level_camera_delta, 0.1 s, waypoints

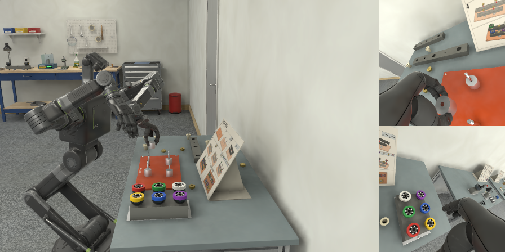R -257 385 1346, 0 100 0, 72 0 -70, 96, tips 15 -12 123, 21 106 124, 4 106 125, -13 107 122, -28 104 102. L -207 580 1787, 0 100 0, -76 0 -65, 27, tips 15 -24 124, 24 -66 126, 6 -66 125, -10 -43 56, -22 -42 51. Base. Camera 706, 0 26 97, 100 1 0

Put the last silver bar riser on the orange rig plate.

R500500500499499500500 L487501455500501500485t502477493i498513496m500510496r500500500l500500500 B500500500
